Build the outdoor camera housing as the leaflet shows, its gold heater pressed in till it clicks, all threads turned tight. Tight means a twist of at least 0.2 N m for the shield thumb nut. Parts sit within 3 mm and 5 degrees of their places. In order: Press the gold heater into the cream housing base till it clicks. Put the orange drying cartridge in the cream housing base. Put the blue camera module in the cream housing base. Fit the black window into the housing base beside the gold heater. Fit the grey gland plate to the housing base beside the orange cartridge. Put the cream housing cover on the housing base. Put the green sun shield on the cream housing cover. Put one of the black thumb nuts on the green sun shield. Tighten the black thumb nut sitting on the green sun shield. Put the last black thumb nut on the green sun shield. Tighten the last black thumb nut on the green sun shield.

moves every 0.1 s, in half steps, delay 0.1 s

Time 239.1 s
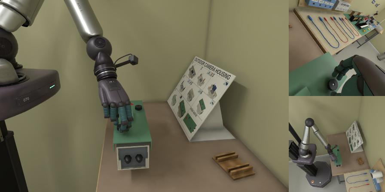C521 R481571384500600500549500413038t509519624i524572625m507572625r490542558l478541553e425453447

R456384504t504498501r500499503l501499503e364422442
R446394506l500500503e361434440
R446416506r500500502l500500502
R460450502
Rr500500502
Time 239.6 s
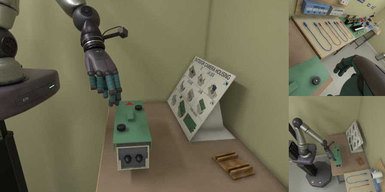C521 R473550385500600500549500413050t515514625i524579625m507580625r490541563l478540558e401438435

Rr500500502l501500501
Rr500500502
R498500498l501500501
Rr500499501
hold
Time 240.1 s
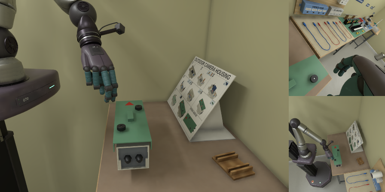C521 R471549386500600500548500413050t515514625i524579625m507580625r490541565l479539559e395437433

hold
hold
hold
hold
hold
